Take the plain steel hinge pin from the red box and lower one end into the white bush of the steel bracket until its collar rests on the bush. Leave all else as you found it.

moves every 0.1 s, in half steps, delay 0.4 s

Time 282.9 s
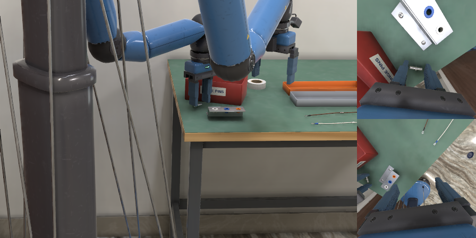C522 R573623635502600503582501443094e537591566 L525653670500600501424500435046e462598621

L486500495506566500496
L486504495506568500500
L488508493504568500496
L488508493504566500500
L488508495506566500497
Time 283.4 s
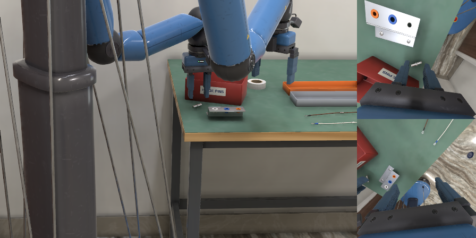C522 R573623635502600503582501443094e537591566 L523649669502600504401502489037e459598618

L486510493506562500500
L484510493504554500500
L488508495502532500500
hold
hold
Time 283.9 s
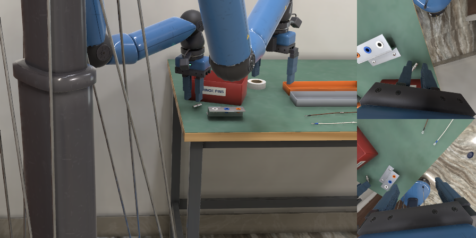C522 R573623635502600504582501443094e537591566 L520651668506600507414501551026e454600614

hold
L504514504500502500500
L508528507498504502500
L508526507
L508518507
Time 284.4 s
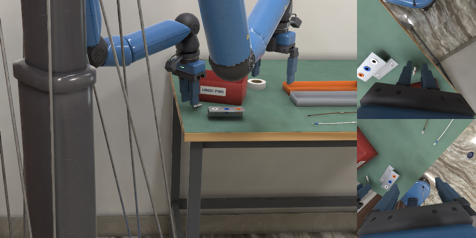C522 R573623635502600504582501443094e537591566 L518652667508599508430500572026e451600612

L504510502
L500502500
L500500500500500498474
hold
hold
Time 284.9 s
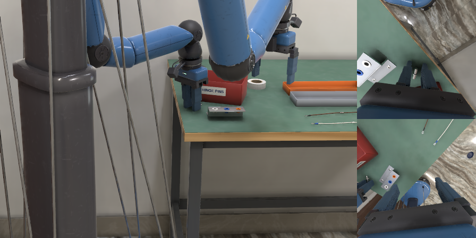C522 R573623635502600503582501443094e537591566 L520658668507600507431500573026e453600614

hold
hold
hold
hold
hold
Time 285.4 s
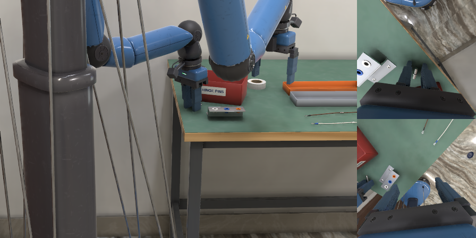C522 R573623635502600504582501443094e537591566 L520658668508599507431500573020e453600614

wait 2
L500478496498496500500
L503456490492490497500
L512450477475476490500
L516454467459460485500
L521460465451454482500
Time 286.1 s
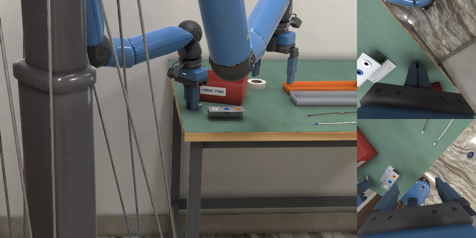C522 R573623635502600504582501443094e537591566 L520658668508599507431500573007e453600614

L521468465449452482500
L520474467447452482500
L520476467447452480500
L520476469449450480500
L520478471449450482500
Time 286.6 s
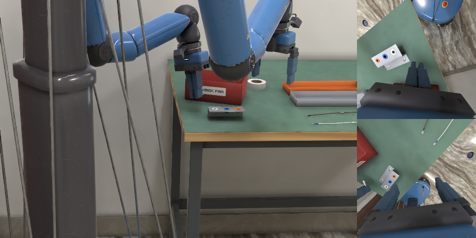C522 R573623635502600504582501443094e537591566 L523646662519597483416525548007e454599617

L520480475451452482500
L518482477451452480500
L518484479451450480500
L515486481449450482500
L513486481449452480500
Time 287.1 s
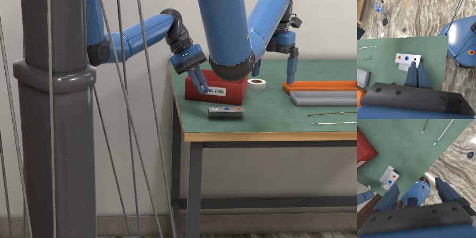C522 R573623635502600504582501443094e537591566 L528639653549575455414548486007e451600616

L511488483451452480500
L509492485451450480500
L507496484451452480500
L508504478453454483500
L508512474457458485500
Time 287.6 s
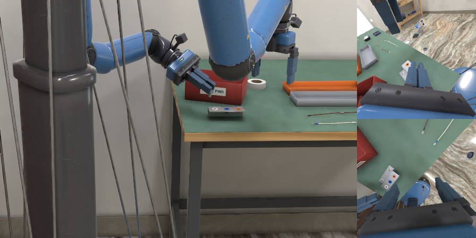C522 R573623635502600503582501443094e537591566 L533635647581541457442539429007e443601605

L504524478473472490500
L501532486490488495500
L500522494
hold
hold
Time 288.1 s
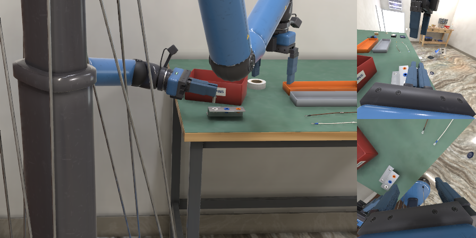C522 R573623635502600503582501443094e537591566 L535635642598513486485504401007e432599592

hold
L500498498
hold
L500498498
hold
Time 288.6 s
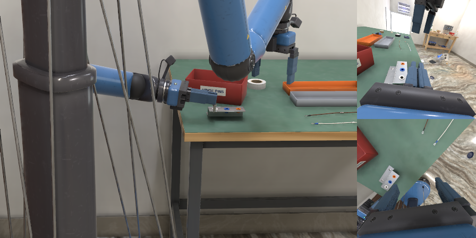C522 R573623635502600503582501443094e537591566 L535640640599510491491500400007e430598591

hold
L501500514498500500500
L504500528
L503498536
L504500534
L502502524
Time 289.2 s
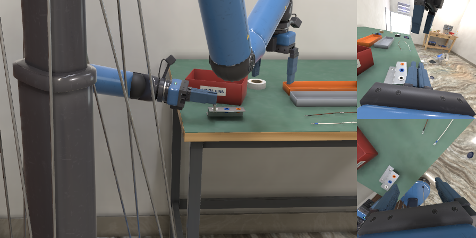C522 R573623635502600503582501443094e537591566 L535640640599510491491500400007e430598591

L501502512
L500502502
L500504500
L500506500
L500508500
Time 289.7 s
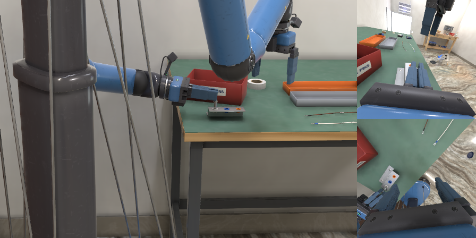C522 R573623635502600503582501443094e537591566 L536640648599510491491499400007e435600595

L500514500
L500518500
L500518498
L500516498
L500510498
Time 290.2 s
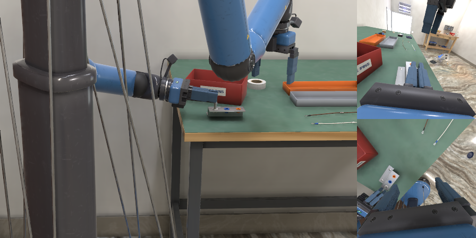C522 R573623635502600504582501443094e537591566 L537641649599510491491499400007e436600596

hold
hold
L500504498500502502517
hold
hold
